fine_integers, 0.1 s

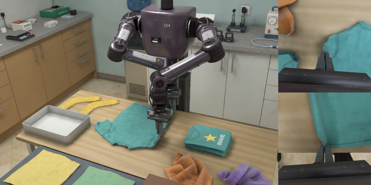R 216 104 35, 0 14 -99, -1 -99 -14, 3. L 528 150 80, 7 3 -100, -6 -100 -4, 3. Base. Camera 1670 667 985, -77 -42 -47, -45 89 -5
21558,10377,3450,-29970,162,-14,324,52792,15009,7978,-31035,887,-1078,271,0,0,0

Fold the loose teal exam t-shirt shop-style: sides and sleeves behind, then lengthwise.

21505,9764,3889,-29665,158,-43,354,52722,13137,8984,-30924,850,-1274,323,9,-2,0
